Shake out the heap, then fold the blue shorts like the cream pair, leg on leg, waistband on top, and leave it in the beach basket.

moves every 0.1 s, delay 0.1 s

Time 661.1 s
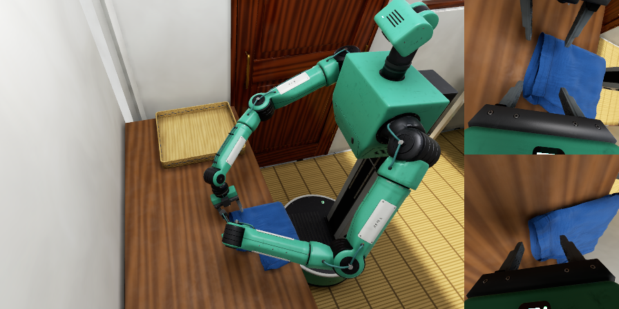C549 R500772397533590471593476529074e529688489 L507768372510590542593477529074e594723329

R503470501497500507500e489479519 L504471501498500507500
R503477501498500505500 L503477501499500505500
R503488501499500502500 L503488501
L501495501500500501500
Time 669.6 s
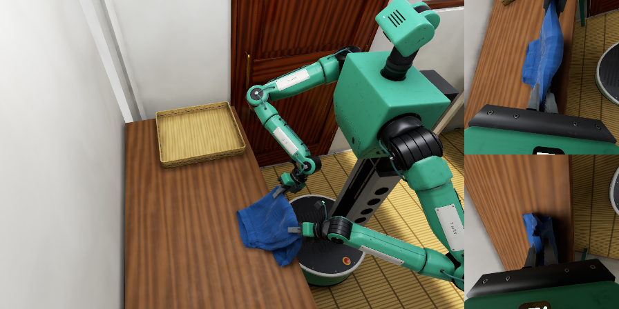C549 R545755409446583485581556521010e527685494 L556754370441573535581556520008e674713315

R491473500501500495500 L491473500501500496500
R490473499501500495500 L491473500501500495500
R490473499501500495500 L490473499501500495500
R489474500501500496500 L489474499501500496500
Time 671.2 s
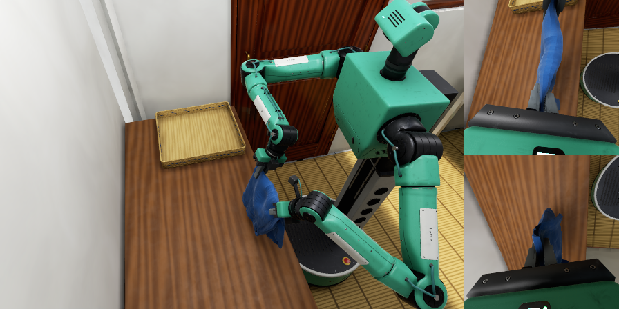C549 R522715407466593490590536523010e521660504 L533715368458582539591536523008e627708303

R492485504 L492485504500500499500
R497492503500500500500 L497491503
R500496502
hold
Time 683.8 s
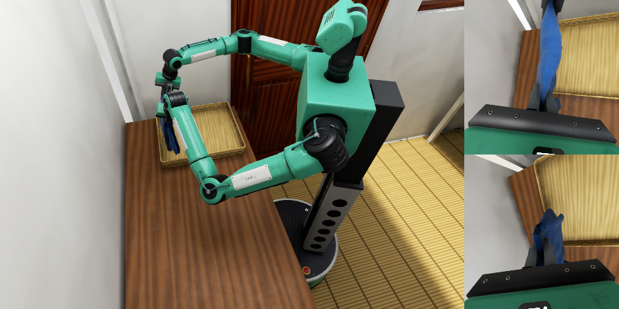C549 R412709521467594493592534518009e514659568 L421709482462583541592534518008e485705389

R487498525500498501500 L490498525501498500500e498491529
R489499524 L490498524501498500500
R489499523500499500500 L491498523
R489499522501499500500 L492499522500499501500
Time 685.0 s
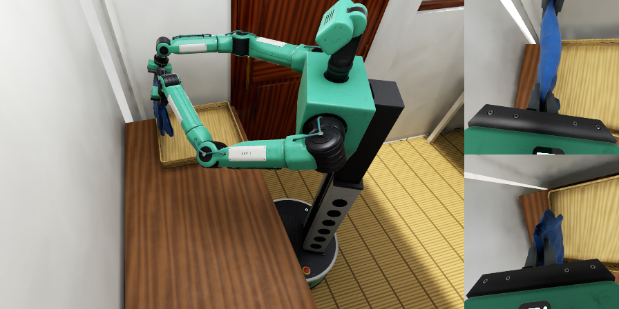C549 R398710549467594491591534524009e511659564 L410710510459582539591534523008e482690413

L501498500e499495503
Le500497503
hold
hold
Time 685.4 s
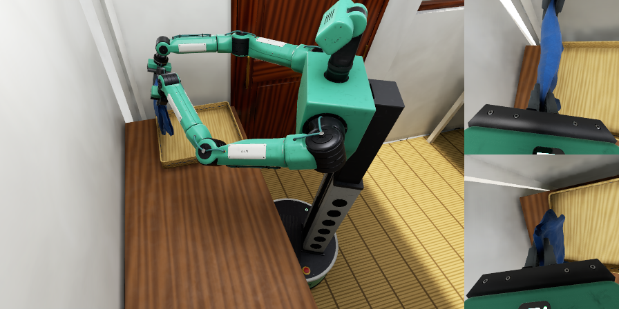C549 R398710549467594491591535524009e511659563 L409710510459582539591534524008e482689413

hold
L501498497
R502497497
hold
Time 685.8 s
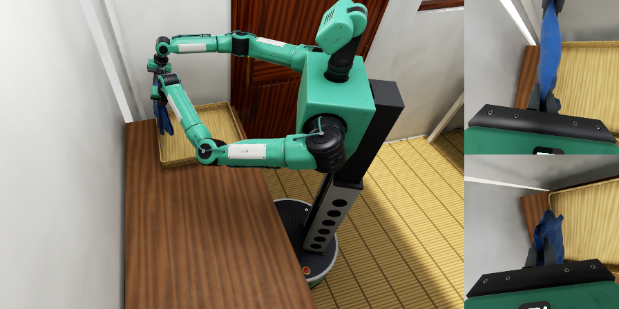C549 R398710549467594491591535524009e511659563 L409710510459582539591534524008e482689413

L502498498
hold
hold
R501498498
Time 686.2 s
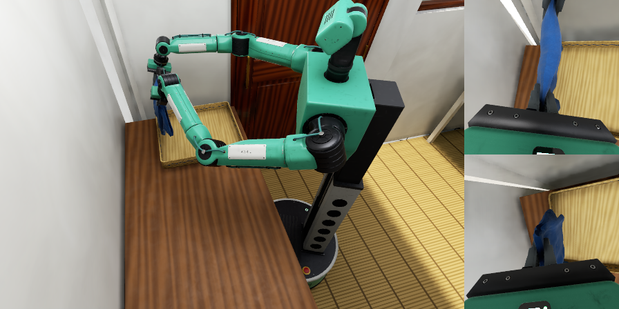C549 R398709549467594491591535524009e511659563 L409710510459582539591534524008e482689413

hold
hold
hold
hold
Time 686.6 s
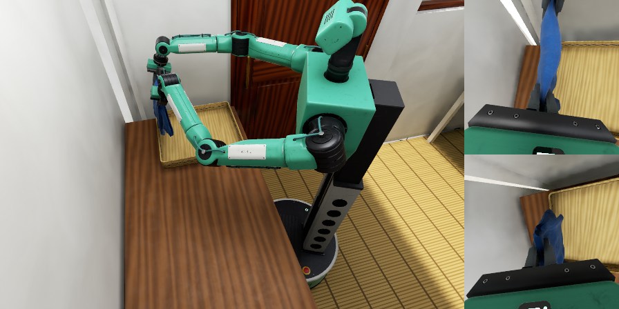C549 R398710549467594491591535524009e510659563 L409710510459582539591534524008e482689413

hold
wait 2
R504498499 L503498498
R506498500 L505498499
R508498500 L508498500
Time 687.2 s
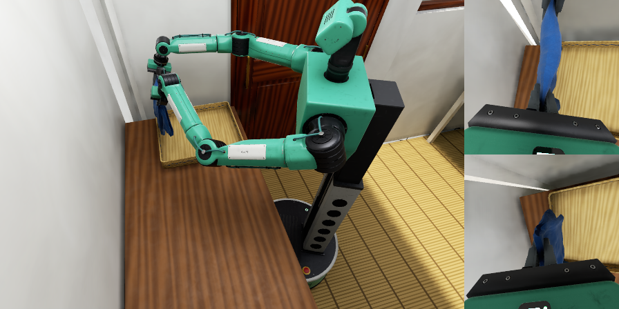C549 R398709549467594491591535524009e511659564 L410710510459582539591534524008e482689413

R509498501 L509498501
R510498501 L510499500
R510498501 L510499500
R510498500 L510498500
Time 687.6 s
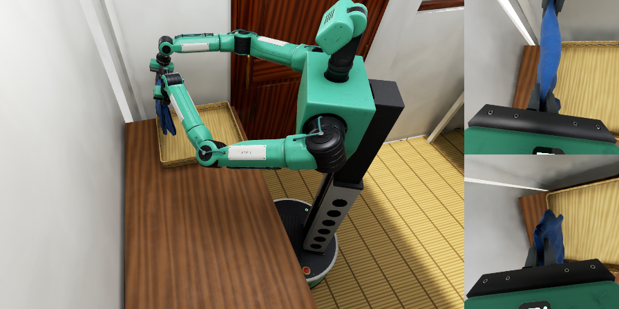C549 R401709550467594491591535524009e513660567 L413710511459582539591534524008e482691412

R510498500 L509498500
R509498501 L508498500
R507498500 L506499500
hold
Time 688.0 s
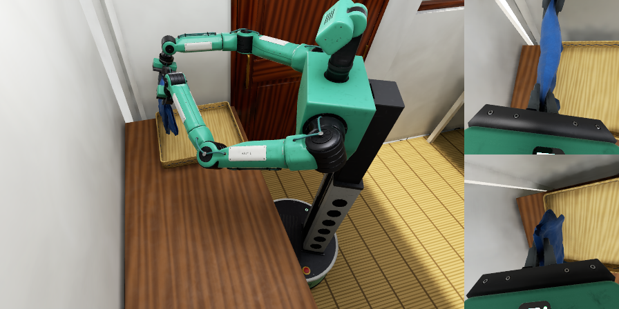C549 R405709551467594491591535524009e517660571 L416709512459582539591534524008e482692412

R502499499
hold
hold
hold
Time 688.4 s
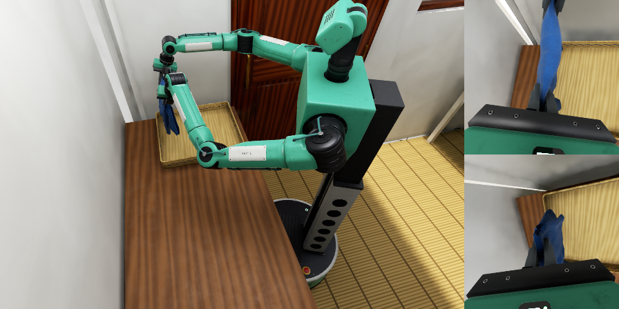C549 R405710551467594491591534524009e517660571 L416710512459582539591534524008e483692412

R502499499 L502499499
R502505499e496504496 L502505499e501507503
R501514498e496513495 L502514498e501516503
R501521499e496522495 L501522498e501522502
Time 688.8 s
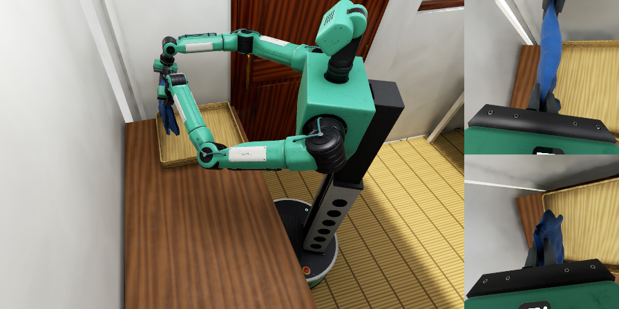C549 R405712551467594491591534524009e517660571 L417712512459582539591534524008e483693412

R501524498e496526495 L500525499e501522502
R501523499e496525496 L501524499e500521502
R502520498e496523495 L502519498e500520502
R502514498e496520496 L502514498e499518502
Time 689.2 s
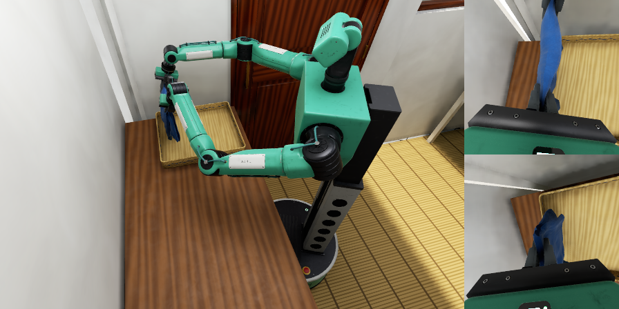C549 R405723551467594491591534524009e517672571 L416723512459582539591534524008e483705412

R502507498e496514496 L501507498e499511503
hold
hold
hold
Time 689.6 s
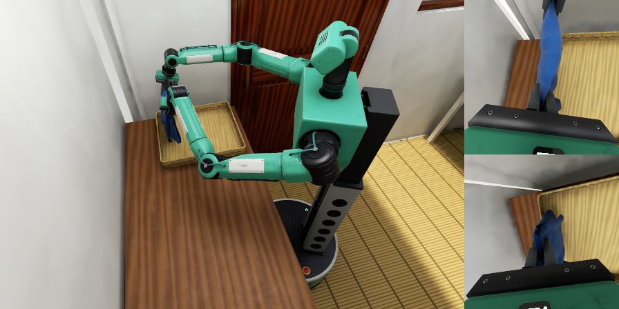C549 R405725551467594491591534524009e517675571 L416725512459582539591534524008e483708412

hold
hold
hold
hold
hold
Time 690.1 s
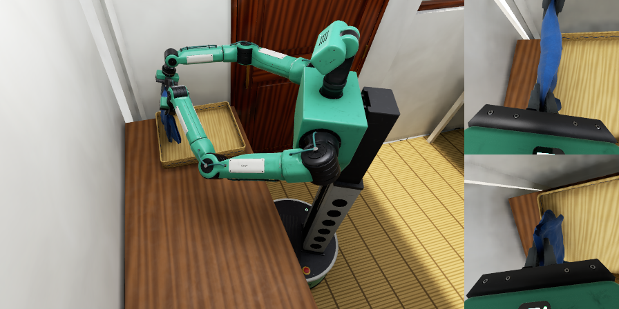C549 R405726551467594491591534524009e517675571 L416725512459582539591534524008e483708412

hold
hold
hold
hold
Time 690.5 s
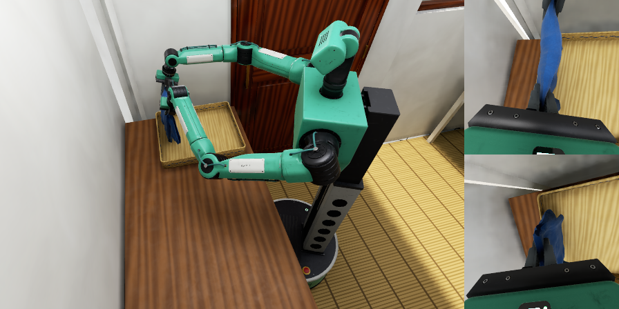C549 R405725551467594491591534524009e517675571 L416725512459582539591534524008e483708412

hold
hold
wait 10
R504501500 L504501499
R506504500 L507505500
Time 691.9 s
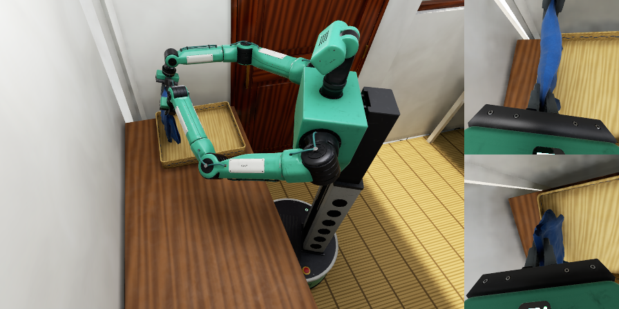C549 R405726551467594491591534524009e517675571 L417726512459582539591534524008e483708412

R509508502 L509509501
R512510502 L511510502
R513512502 L512512502
R513512502 L513513502e502505498
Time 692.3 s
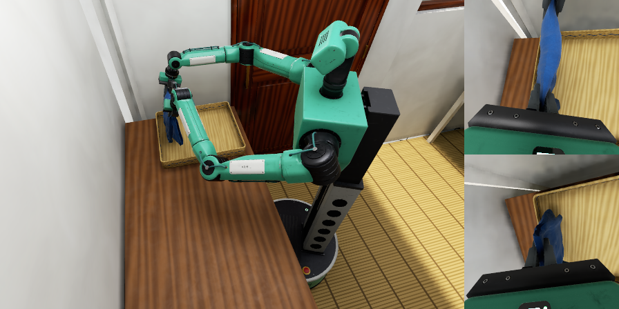C549 R409731552467594491591535524009e520678575 L421731513459582539591534524008e484712412

R513512501 L513512501e499501495
R513512501 L512512501e500501496
R512512501500499499500 L511513501500499500500
R511513502 L511513501
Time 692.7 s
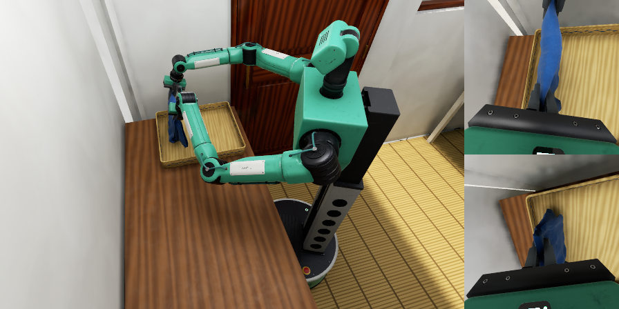C549 R414736553467594491591534524009e524680578 L425736514458582539591534524008e484713410

R511514502 L511514501
R510514501 L510515501
R510513500 L510514501
R511513501 L511513501
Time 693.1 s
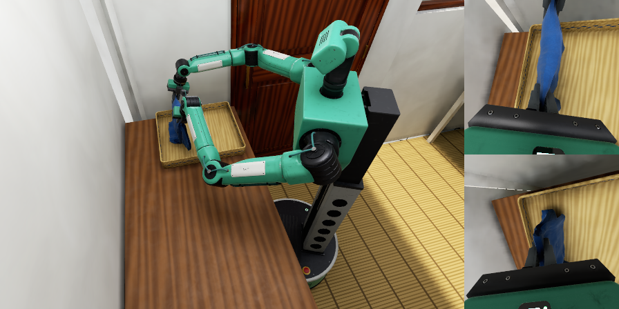C549 R417742554467594491591534524009e526683580 L429742515458582539591534524008e486716409

R512511502 L512511501
R514508502 L514508502
R516507503 L516507503e501503500
R517506503e510501508 L517507503e498498498
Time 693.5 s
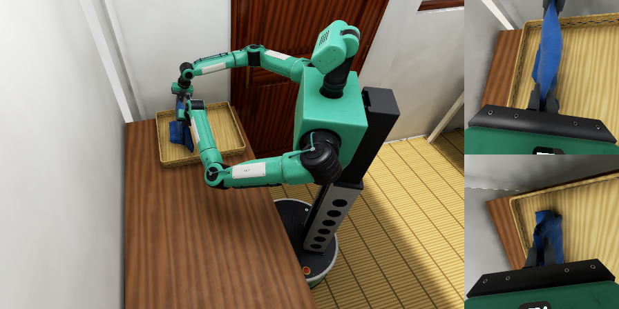C549 R423748556467594491591534524009e532685584 L434748517458582539591534524008e488720409

R517506503e510500508 L517506503e499499499
R517505503e511501508 L517506503e503503501
R517507503500500501500e513503508 L517507503
R517506502 L517506503500500501500
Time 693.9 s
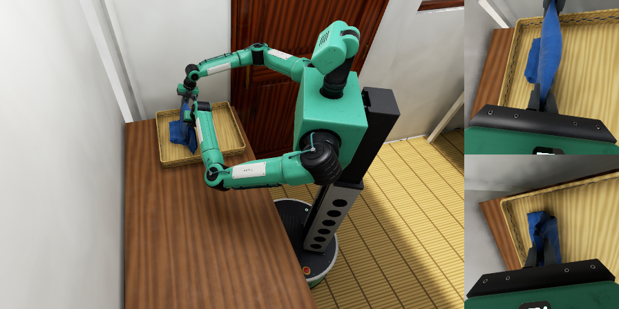C549 R429750557467594491591534524009e536685587 L440751518458582539591534524008e488720408

R517506503 L516506503
R516505502 L516506503e500500501
R513504502500500501500 L513505502e497495500
R510502501 L509502500500500501500e496494499
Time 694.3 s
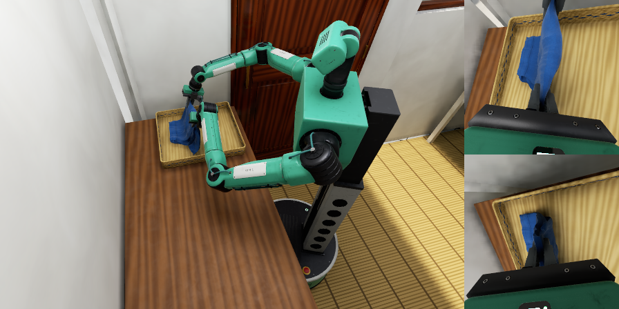C549 R435753559466594491591535524009e542686591 L447754520458582539590535524008e489722409

L506500499e498496500
hold
R501499498
hold
